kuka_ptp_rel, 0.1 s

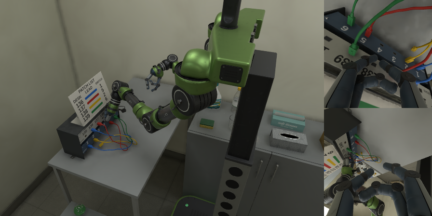R joints 38 12 102 79 -97 142, 510 -311 1133, 11 70 -71, -76 -40 -51, 0, tips 0 -18 145, 12 20 147, -12 -21 97. L joints -31 36 63 -36 -106 -28, 686 -23 1043, 54 1 -84, -40 88 -25, 0, tips 0 11 145, 12 -10 147, -12 22 97. Torso joints 775. Base. Camera -89 918 1998, 31 -74 -60, -92 -39 0

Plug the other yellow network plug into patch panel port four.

R: GRIP(0.5)
L: PTP_REL {A1 -0.19, A2 -0.92, A3 1.61, A4 -0.11, A5 -0.66, A6 -0.27}
